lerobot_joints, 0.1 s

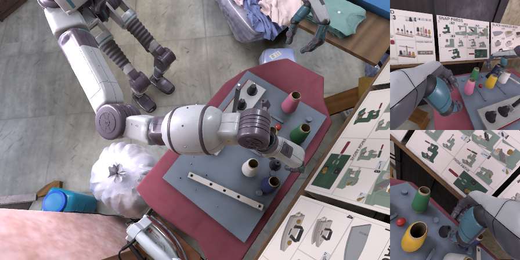R joints 111 23 -54 66 53 -75 17, 1011 -106 901, 0 0 -100, 96 29 0, 38, tips 22 29 153, 34 87 155, 9 88 155. L joints 95 58 -40 105 77 -66 53, 810 242 984, 3 -60 -80, -100 -5 0, 39, tips 21 -28 153, 34 -88 154, 9 -87 154. Torso joints 276. Base. Camera 978 -395 1736, -28 20 -94, 74 67 -8
{"right_j1.pos": 111.0, "right_j2.pos": 22.8, "right_j3.pos": -53.7, "right_j4.pos": 66.5, "right_j5.pos": 52.7, "right_j6.pos": -74.8, "right_j7.pos": 17.1, "right_grip.pos": 32, "right_thumb_x.pos": 21.7, "right_thumb_y.pos": 28.9, "right_thumb_z.pos": 153.0, "right_index_x.pos": 34.0, "right_index_y.pos": 87.2, "right_index_z.pos": 154.9, "right_middle_x.pos": 9.1, "right_middle_y.pos": 87.9, "right_middle_z.pos": 154.7, "left_j1.pos": 94.8, "left_j2.pos": 57.6, "left_j3.pos": -39.5, "left_j4.pos": 105.3, "left_j5.pos": 77.2, "left_j6.pos": -65.7, "left_j7.pos": 53.0, "left_grip.pos": 32, "left_thumb_x.pos": 20.7, "left_thumb_y.pos": -28.3, "left_thumb_z.pos": 153.3, "left_index_x.pos": 33.5, "left_index_y.pos": -87.6, "left_index_z.pos": 154.3, "left_middle_x.pos": 9.0, "left_middle_y.pos": -87.2, "left_middle_z.pos": 154.5, "t1.pos": 276.2, "forward.pos": 0.0, "left.pos": 0.0, "turn_left.pos": 0.0}

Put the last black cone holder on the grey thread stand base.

{"right_j1.pos": 110.3, "right_j2.pos": 22.8, "right_j3.pos": -53.8, "right_j4.pos": 66.7, "right_j5.pos": 52.4, "right_j6.pos": -74.4, "right_j7.pos": 17.2, "right_grip.pos": 32, "right_thumb_x.pos": 21.7, "right_thumb_y.pos": 29.0, "right_thumb_z.pos": 153.1, "right_index_x.pos": 33.9, "right_index_y.pos": 87.3, "right_index_z.pos": 154.9, "right_middle_x.pos": 9.1, "right_middle_y.pos": 88.1, "right_middle_z.pos": 154.7, "left_j1.pos": 94.8, "left_j2.pos": 57.5, "left_j3.pos": -39.5, "left_j4.pos": 105.3, "left_j5.pos": 77.1, "left_j6.pos": -65.8, "left_j7.pos": 53.0, "left_grip.pos": 33, "left_thumb_x.pos": 20.9, "left_thumb_y.pos": -27.6, "left_thumb_z.pos": 153.3, "left_index_x.pos": 33.6, "left_index_y.pos": -88.4, "left_index_z.pos": 154.3, "left_middle_x.pos": 9.0, "left_middle_y.pos": -87.2, "left_middle_z.pos": 154.5, "t1.pos": 276.2, "forward.pos": 0.0, "left.pos": -0.1, "turn_left.pos": 0.0}
